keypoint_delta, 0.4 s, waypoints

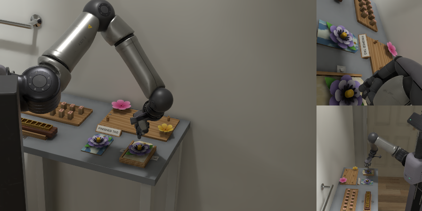R -9 881 1405, 0 100 0, -45 0 89, 0, tips 18 37 67, 15 41 105, 5 37 62, -9 34 56. Base. Camera 1753, 3 48 88, 100 -5 0

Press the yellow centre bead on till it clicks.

R493450479500500501500500501t500500500i500499500m500500500r500500500 B500500500
